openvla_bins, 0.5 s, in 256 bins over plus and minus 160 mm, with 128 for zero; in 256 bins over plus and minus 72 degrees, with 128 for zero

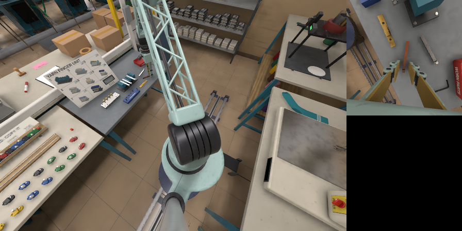R -230 -421 1191, 0 51 86, -48 -75 44, 34. Base. Camera 1653, 0 -51 -86

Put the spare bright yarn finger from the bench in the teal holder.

106 95 103 128 117 108 49 128 128 128
